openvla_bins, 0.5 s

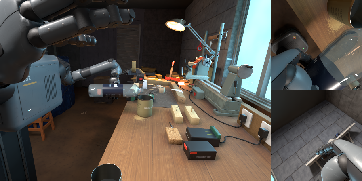R -52 -96 204, 82 -27 51, 48 -19 -86, 96, tips 17 -13 122, 29 106 124, 6 107 125, -18 107 121. L -130 -4 927, 2 22 -98, 6 -97 -22, 80, tips 16 -3 125, 28 -100 125, 6 -98 125, -17 -98 121. Camera 428, 4 -96 -27

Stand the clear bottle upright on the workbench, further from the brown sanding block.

128 128 128 128 128 128 255 128 128 128 128 128 128 128 128 128 128 128 128 145 119 89 131 167 82 172 128 128 128 128 128 128 128 128 128 128 128 128
